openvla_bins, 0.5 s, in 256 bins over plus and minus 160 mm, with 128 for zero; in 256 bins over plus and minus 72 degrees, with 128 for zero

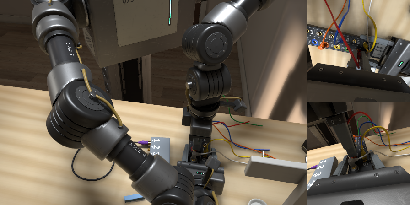R 125 133 667, 18 -47 86, 98 12 -14, 60. L 115 108 655, 1 73 68, -19 67 -72, 11. Base. Camera 586, 0 -73 -68

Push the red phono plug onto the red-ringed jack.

128 128 128 128 128 128 116 127 125 129 128 128 128 0 128 128 128
